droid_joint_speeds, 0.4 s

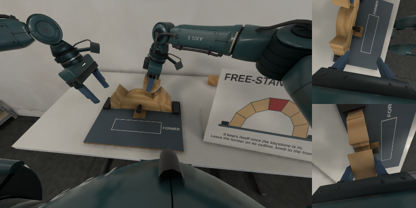R joints 103 4 -101 66 -66 73 -32, 519 74 149, 0 26 -96, -100 -1 0, 49. L joints 127 64 -121 111 120 -75 -50, 414 245 181, 1 -34 -94, -100 -1 -1, 78. Torso joints 266. Base. Camera 110 8 453, 69 7 -72, 9 -100 0

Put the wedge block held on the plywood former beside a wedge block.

[-0.05, 0.02, -0.03, 0.03, -0.03, -0.05, 0.00, 0.64, 0.00, 0.00, 0.00, 0.00, 0.00, 0.00, 0.00, 0.29, 0.000, 0.000, 0.000, 0.000]
